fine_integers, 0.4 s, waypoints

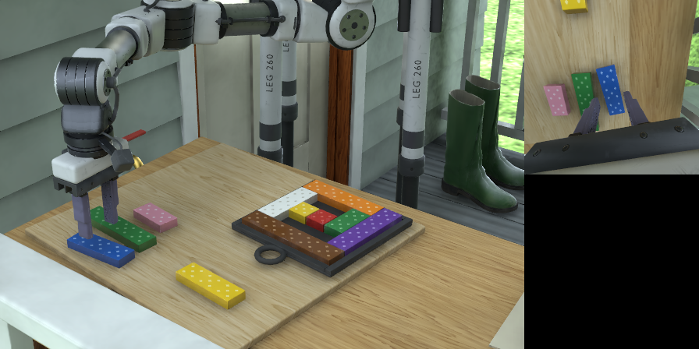R 807 -322 66, 1 0 -100, 90 -45 1, 43. Camera 1885 86 720, -88 -13 -46, -14 99 -1
80684,-32222,6587,26671,16529,65,4307

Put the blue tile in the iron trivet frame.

80776,-32227,3615,26655,16506,64,4307
